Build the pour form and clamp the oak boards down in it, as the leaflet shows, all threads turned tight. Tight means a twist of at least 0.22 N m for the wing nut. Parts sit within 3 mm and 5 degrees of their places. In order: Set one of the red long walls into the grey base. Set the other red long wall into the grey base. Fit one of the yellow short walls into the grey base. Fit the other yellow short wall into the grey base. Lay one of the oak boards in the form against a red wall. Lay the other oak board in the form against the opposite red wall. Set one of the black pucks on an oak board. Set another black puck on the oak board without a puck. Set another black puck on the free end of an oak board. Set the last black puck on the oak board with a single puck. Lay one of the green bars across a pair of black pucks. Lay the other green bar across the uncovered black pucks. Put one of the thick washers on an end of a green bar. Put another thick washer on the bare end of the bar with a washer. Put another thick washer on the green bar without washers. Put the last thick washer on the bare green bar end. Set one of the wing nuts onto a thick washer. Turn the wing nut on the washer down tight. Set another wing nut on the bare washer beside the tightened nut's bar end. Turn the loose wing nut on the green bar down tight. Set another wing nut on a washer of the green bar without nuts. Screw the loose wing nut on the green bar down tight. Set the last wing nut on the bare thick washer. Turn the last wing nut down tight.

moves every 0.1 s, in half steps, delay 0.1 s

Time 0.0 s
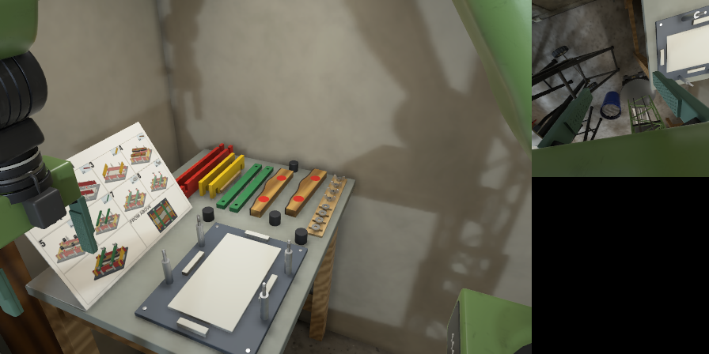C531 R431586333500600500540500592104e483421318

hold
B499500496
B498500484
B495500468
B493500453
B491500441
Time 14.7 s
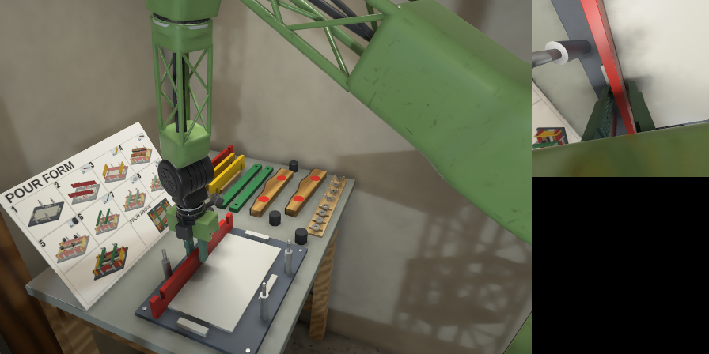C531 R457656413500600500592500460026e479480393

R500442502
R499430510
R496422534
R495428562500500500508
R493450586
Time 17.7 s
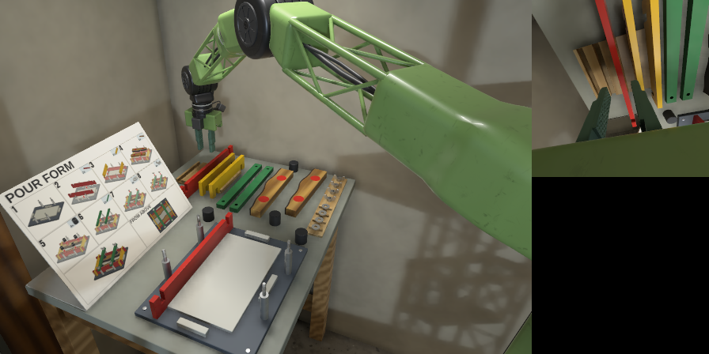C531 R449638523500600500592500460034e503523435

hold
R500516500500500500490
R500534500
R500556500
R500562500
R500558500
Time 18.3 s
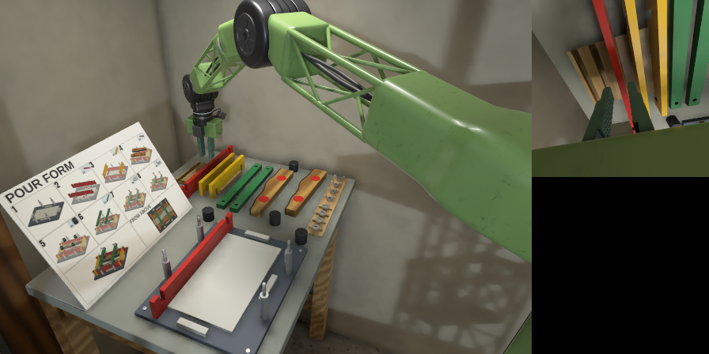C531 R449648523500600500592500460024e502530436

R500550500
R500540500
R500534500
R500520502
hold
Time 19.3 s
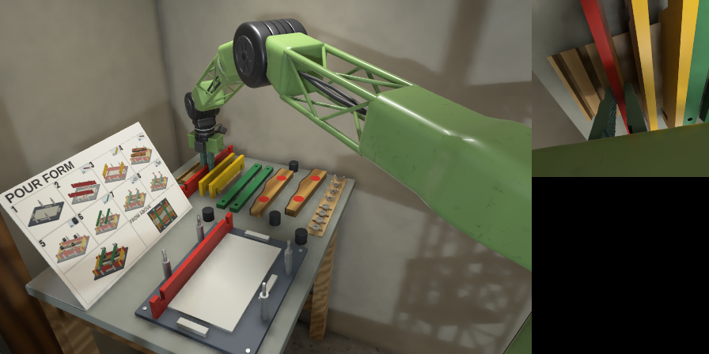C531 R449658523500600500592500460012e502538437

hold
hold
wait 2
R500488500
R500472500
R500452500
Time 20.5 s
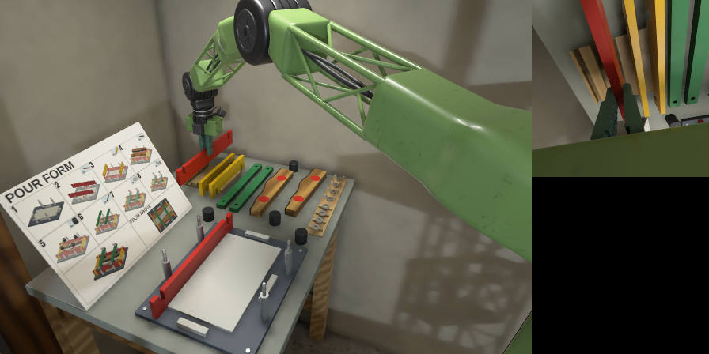C531 R449637523500600500592500460011e504520434

R500404500
R500414500
R500434500
R500458500
R500480502
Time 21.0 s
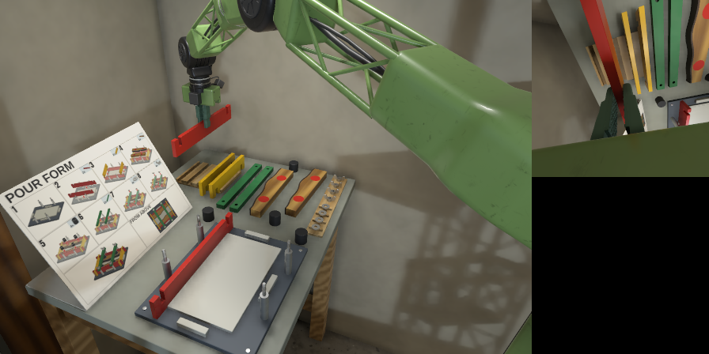C531 R449616523500600500592500460011e505509431

R500492500
hold
hold
B499500500
B492496500
B480490500
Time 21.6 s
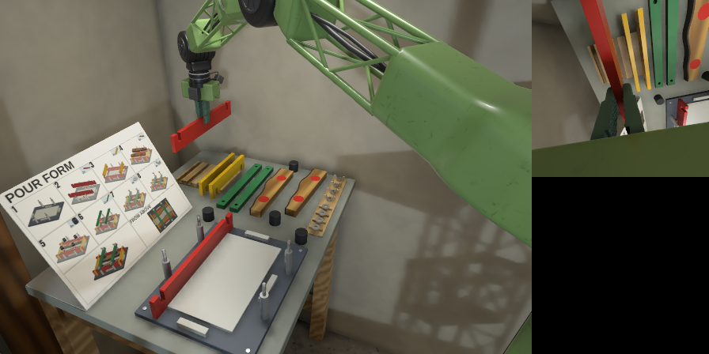C531 R449614523500600500592500460011e506508431

B466484500
B456478500
B450475500
B448475500
B452477500
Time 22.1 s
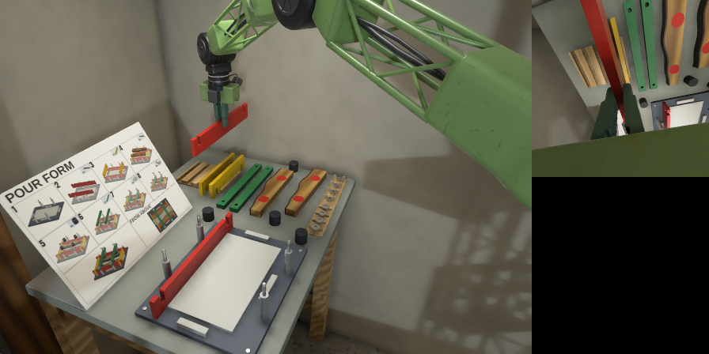C531 R471614514500600500591500460011e530508421

B461481500
B473487500
B487494500
hold
hold
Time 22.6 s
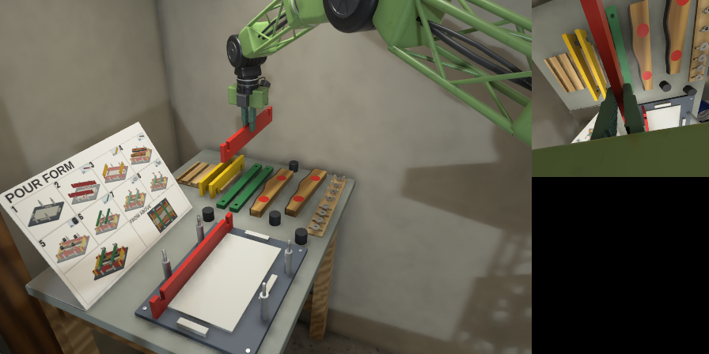C531 R486614506500600500592500460011e542508415

hold
hold
hold
hold
R502502484
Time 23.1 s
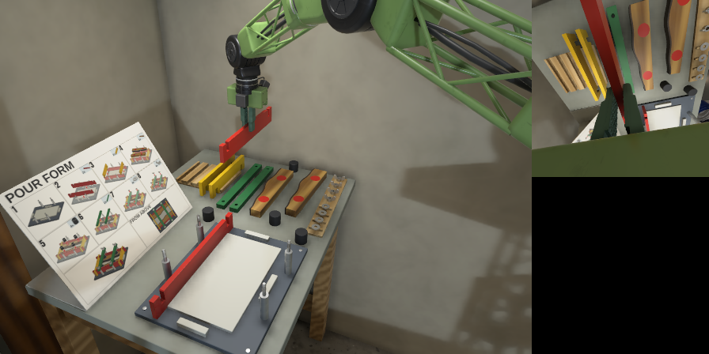C531 R486614507500600500592500460011e542508415

R504506466
R506512440
R509520418
R510522403
R509522396
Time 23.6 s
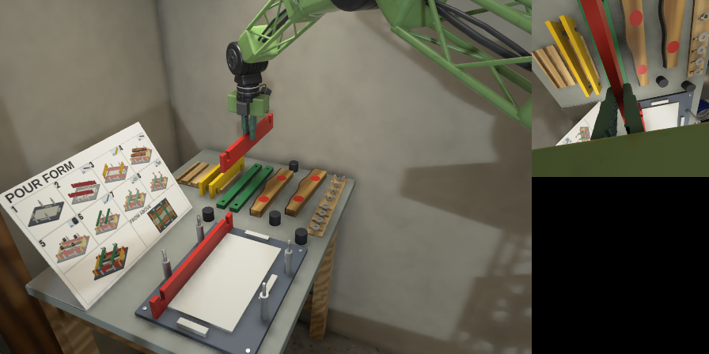C531 R487618493500600501592500460011e541493408

R509524394
R511526395
R511526395
R511524395
R511526395
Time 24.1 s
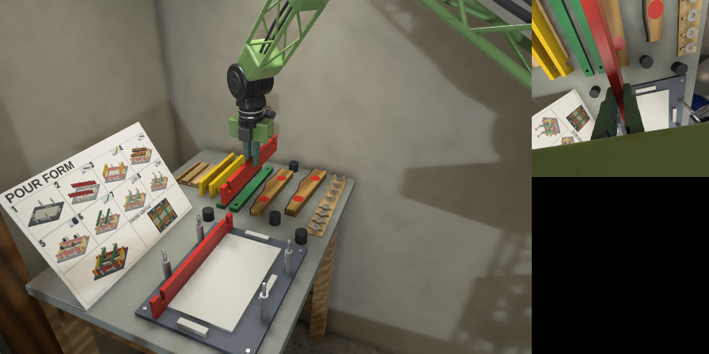C531 R490625465500600501592500460011e538479397

R509524396
R511526395
R511526395
R511524395
R511526397
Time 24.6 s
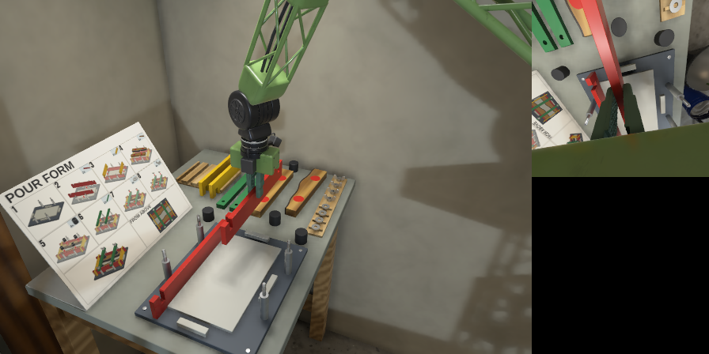C531 R493632437500600501592500460011e533471387

R509526396
R511526395
R511526395
R511528397
R508536408
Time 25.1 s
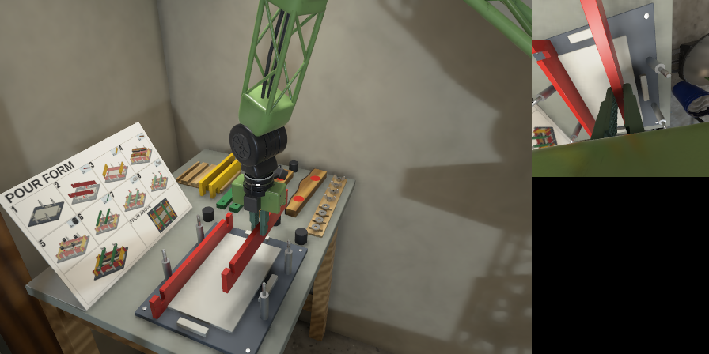C531 R496640409500600501592500460011e525469377

R508546424
R505546456
R502536482
R501520494
hold
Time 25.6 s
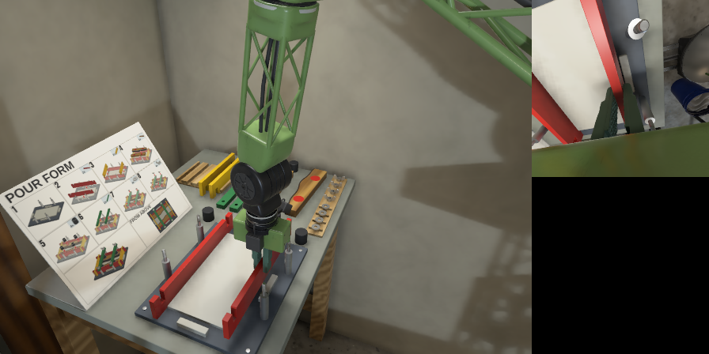C531 R497650395500600500592500460011e518475376

R500498500
hold
hold
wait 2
R500502502
R500504502
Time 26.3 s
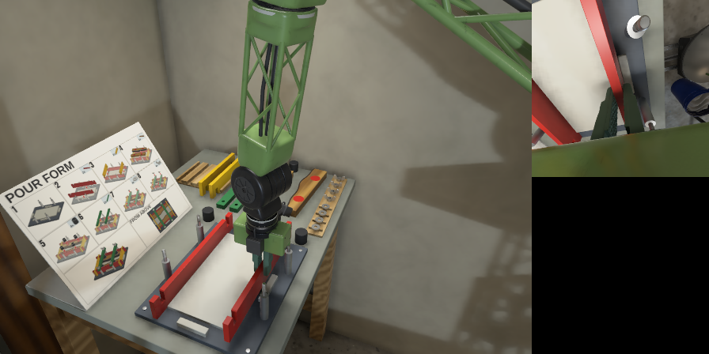C531 R497651395500600500592500460011e518475376

R500508500
R500508500
R500510500
R500510500
R500510500
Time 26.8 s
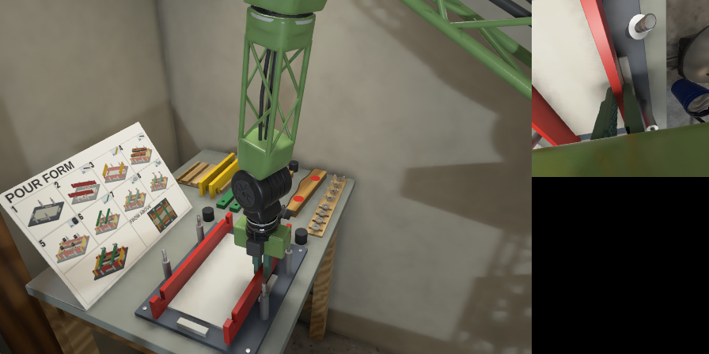C531 R497653395500600500592500460011e517477377

R500510500
R500510500
R500510500
R500508500
R500508500
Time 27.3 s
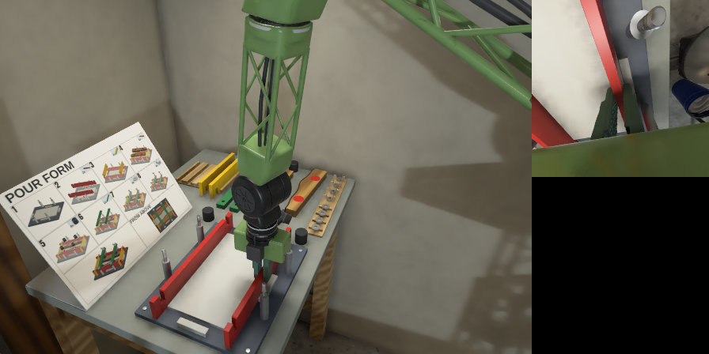C531 R497656395500600500592500460011e516480378

R500506500
hold
R500506500
R500500500
hold
hold
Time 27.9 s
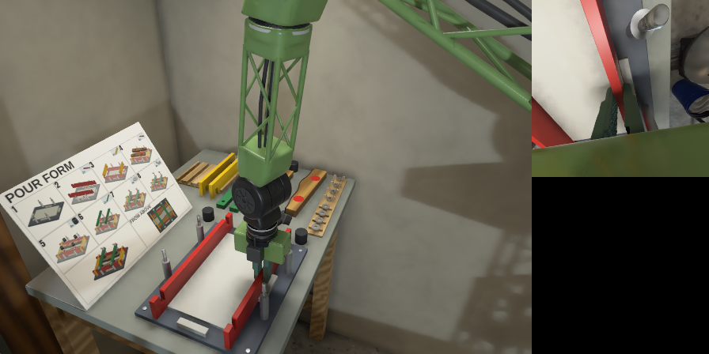C531 R497656395500600500592500460011e516480378

hold
hold
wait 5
R500500500500500500515
hold
hold
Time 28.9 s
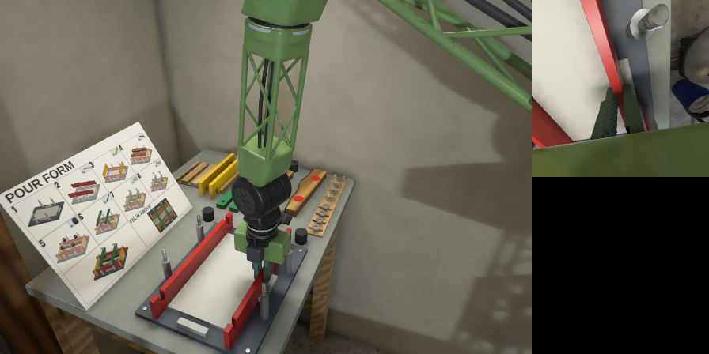C531 R497656395500600500592500460020e516480378

hold
hold
hold
R500484500
R498466500
R498444500
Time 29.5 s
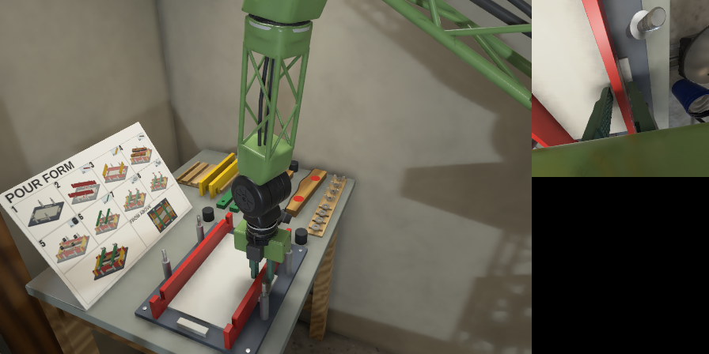C531 R497653395500600500591500460026e517477377

R500436500
R502440500
R500456500
R498478500
R500494500
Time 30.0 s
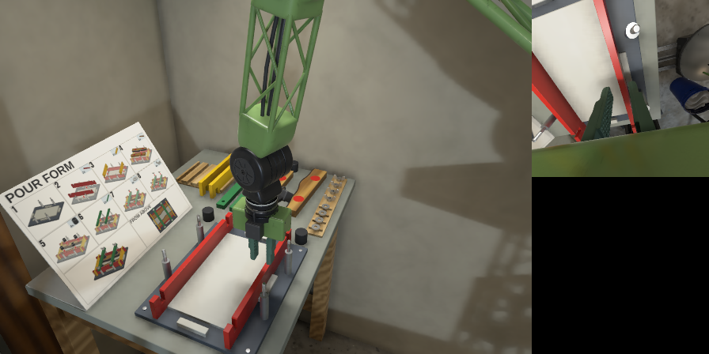C531 R497640395500600500592500460026e522466372

hold
hold
B501500500
B509504500
B522511500
B535517500
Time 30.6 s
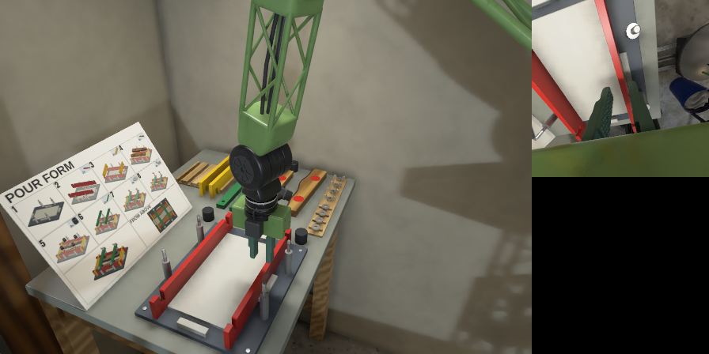C531 R494640397500600500591500460026e518466374

B540519500
B535517500
B522511500
hold
hold
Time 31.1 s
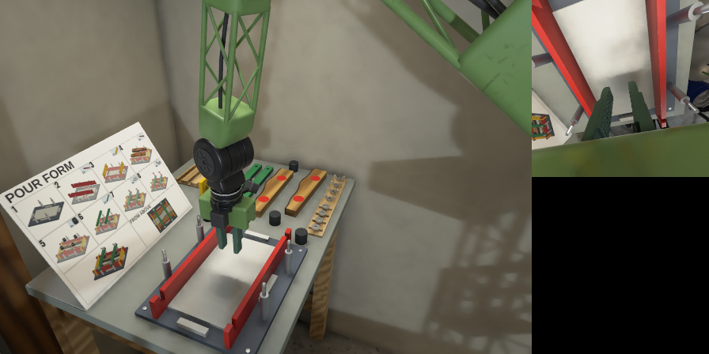C531 R478641404500600500591500460026e503466381

hold
hold
hold
hold
R499500514500500500508
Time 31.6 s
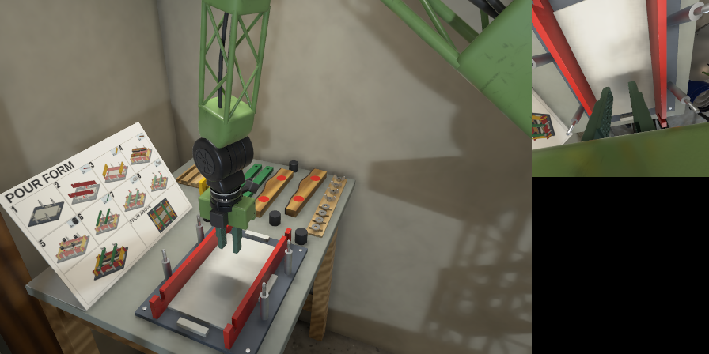C531 R479640403500600500591500460026e504466380

R496498534
R494498560
R491496580
R490496595
R489496601
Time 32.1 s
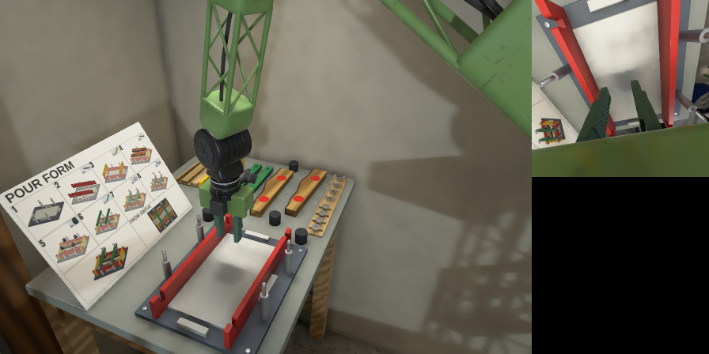C531 R477639420500600500592500460034e508470388

R489496605
R489494605
R491494606
R489496605
R489496605
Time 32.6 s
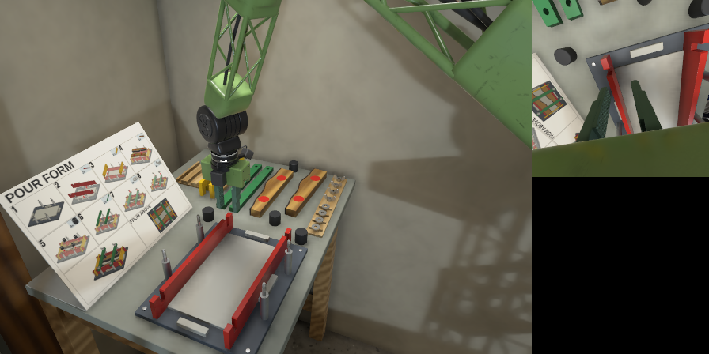C531 R474638445500600500591499460034e514478400

R487496603
R489494605
R489494605
R489496605
R487496603
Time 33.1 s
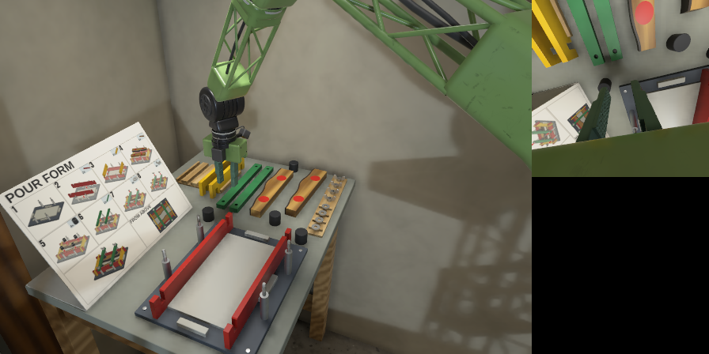C531 R471637474500600500591499460034e518490411

R487496605
R489496605
R489496605
R489498603
R490510593
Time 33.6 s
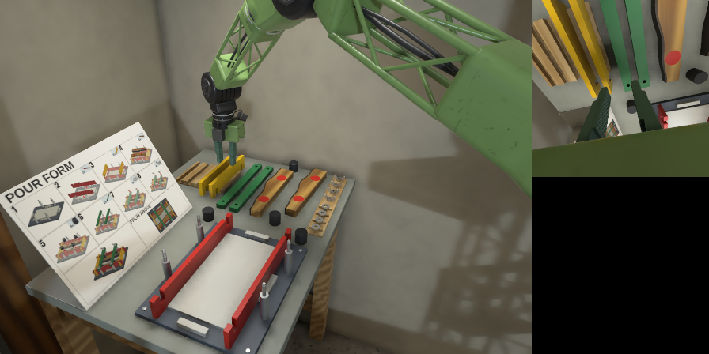C531 R468635501500600499592499460034e521510422

R492524578
R493534548
R498534522
R500522504
hold
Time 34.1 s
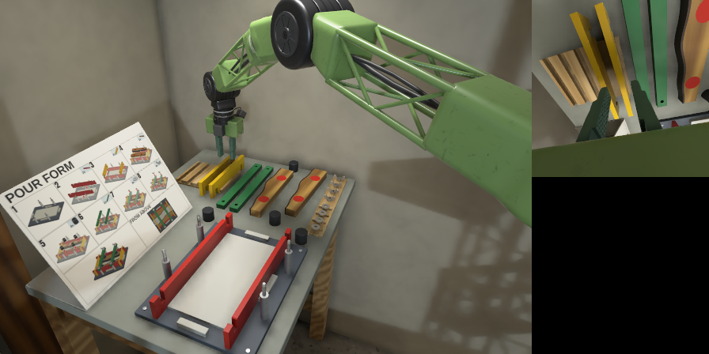C531 R467642515500600500591499460034e521527427

hold
hold
hold
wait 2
R500512500500500500490
R498526500
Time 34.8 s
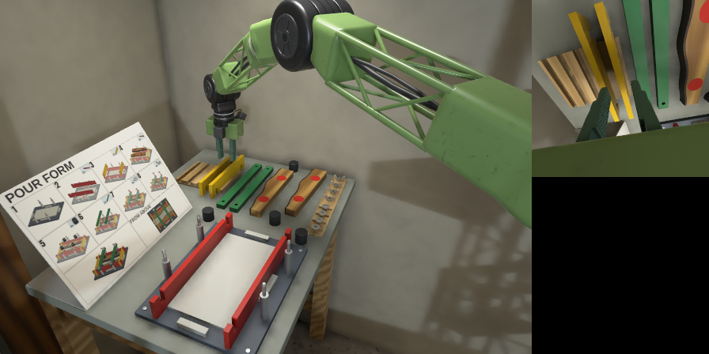C531 R467643515500600500591500460031e521527427

R498542502
R500546500
R500546500
R500540500
R500536500
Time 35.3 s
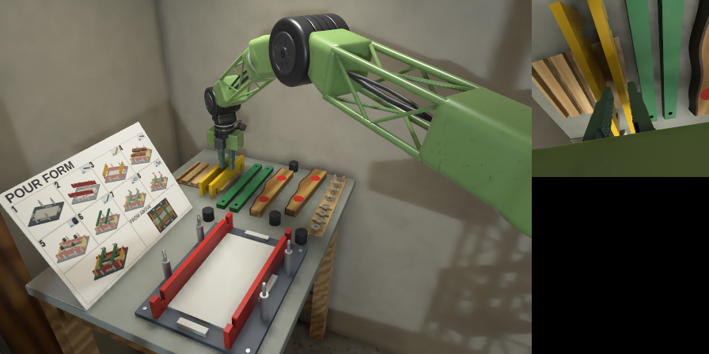C531 R466654515500600500591500460024e520536429

R500528500
R500516500
hold
hold
R500498500500500500476
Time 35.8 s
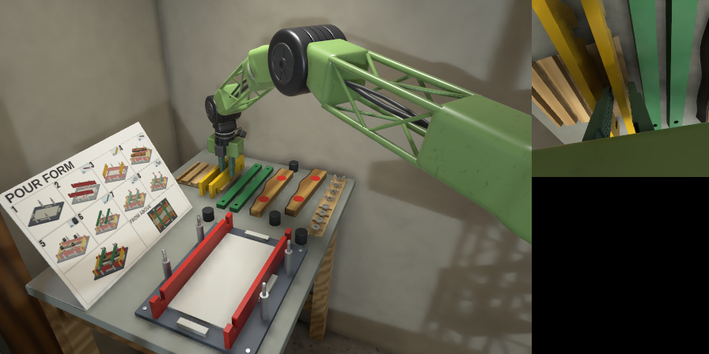C531 R466658515500600500591500460024e520539429

hold
hold
hold
hold
hold
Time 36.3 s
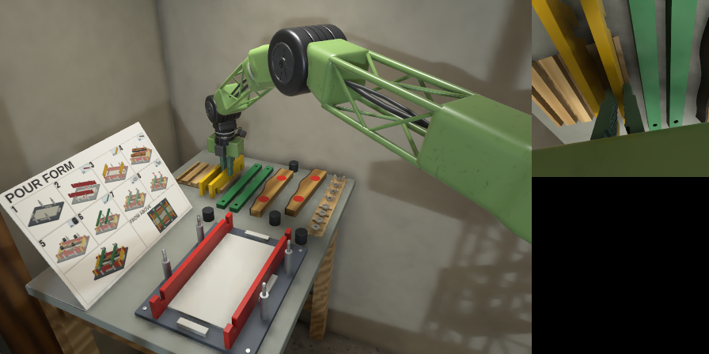C531 R466658515500600500591500460011e520539429

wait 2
R500486500
R500468498
R503448490500506500500
R509438475500514500500
R518444446500530500500
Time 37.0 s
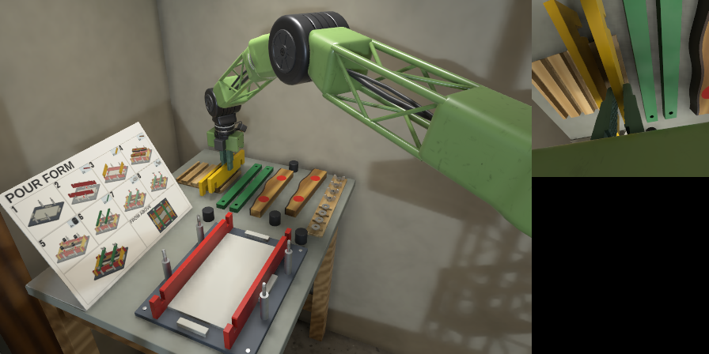C531 R467649513500600500589500455011e520528427

R525458420500546500500
R530470405500554500500
R533474397498558500500
R534474393498560500500
R534476393498562500500
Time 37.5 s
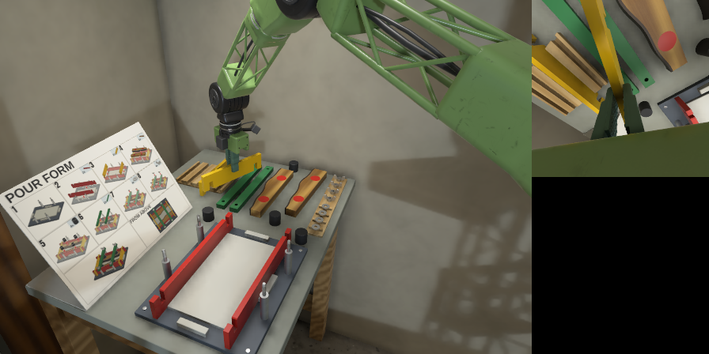C531 R476640486500600501553501415011e522498417

R534476393498562500500
R534476393498562500500
R534474393498560500500
R534476393498560500500
R533476395498560500500
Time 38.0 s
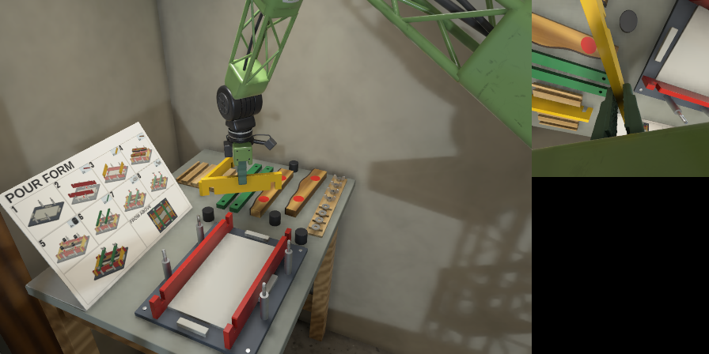C531 R485634457499600500500500400011e523476405

R533480395498560498500
R530500405498556498500
R525526418498548500500
R516544447498530500500
R507542477500514500500
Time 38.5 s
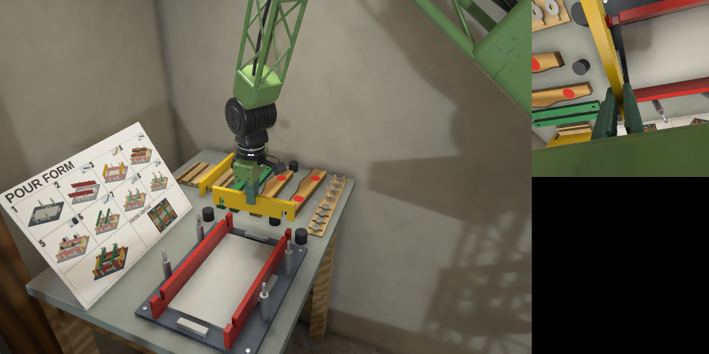C531 R491637438500600500461500408011e521469399

R501528494
R500510500500500500500
hold
hold
hold
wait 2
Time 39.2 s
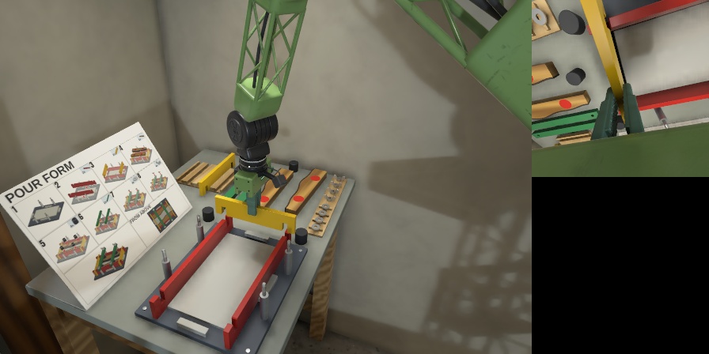C531 R491640437500600500460500408011e520471400

R500500500
R500504500
R500508500
R500510500
R500510500
R500512500
R500512500
